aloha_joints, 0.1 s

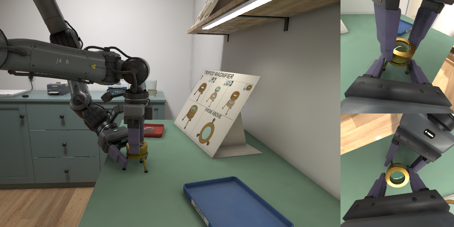R joints -4 -1 -32 91 51 -86 4, 352 -101 73, 0 0 -100, 39 92 0, 59. L joints 23 17 -99 63 24 10 -140, 347 -90 28, 44 -82 -38, -88 -47 0, 66. Torso joints 677. Base. Camera 218 -729 317, 34 91 -23, 94 -34 2
[0.401, 0.293, -1.727, 1.095, 0.413, 0.173, -2.444, 0.70, -0.074, -0.015, -0.556, 1.582, 0.895, -1.504, 0.062, 0.63, 0.677, 0.000, 0.000, 0.000]

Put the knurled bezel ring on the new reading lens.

[0.402, 0.292, -1.728, 1.094, 0.413, 0.173, -2.444, 0.57, -0.056, -0.065, -0.543, 1.539, 1.085, -1.475, 0.282, 0.50, 0.677, 0.000, 0.000, 0.000]
